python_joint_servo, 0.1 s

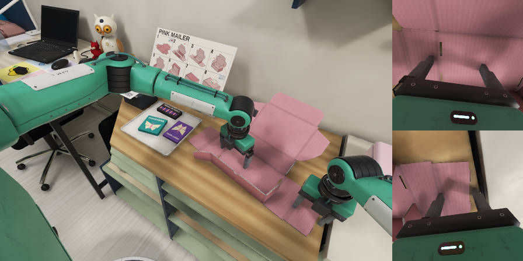R joints 81 48 -96 96 84 -76 50, 601 -272 14, 0 4 -100, -3 -100 -4, 63. L joints 82 15 -97 81 79 -77 55, 638 5 15, 9 -2 -100, -21 -98 0, 104. Torso joints 532. Base. Camera 201 -178 575, 55 46 -70, 65 -76 1
right.servo_j([1.410, 0.846, -1.679, 1.672, 1.465, -1.325, 0.870])
right.gripper.move(0.063)
left.servo_j([1.423, 0.266, -1.692, 1.411, 1.378, -1.338, 0.967])
left.gripper.move(0.104)
torso.move(0.532)
base.move(0.000, 0.000, 0.000)

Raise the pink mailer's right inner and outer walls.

right.servo_j([1.403, 0.834, -1.675, 1.667, 1.473, -1.320, 0.872])
right.gripper.move(0.062)
left.servo_j([1.404, 0.263, -1.703, 1.404, 1.369, -1.319, 0.957])
torso.move(0.531)
